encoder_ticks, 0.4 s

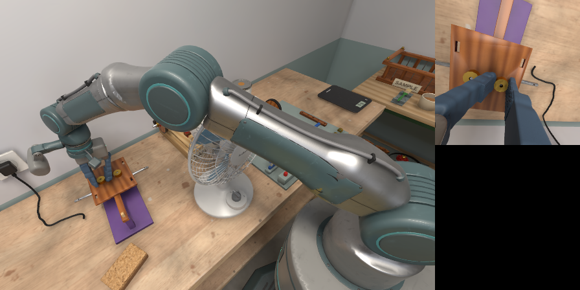R joints -21 61 56 7 60 33, 718 284 104, 2 11 -99, 27 96 12, 23. Torso joints 273. Base. Camera 135 322 658, 49 -52 -70, -75 -66 -4
1814,2741,2682,2123,2730,2426,23,273,0,0,2048

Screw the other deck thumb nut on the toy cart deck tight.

1800,2723,2719,2042,2675,3098,19,273,0,0,2048
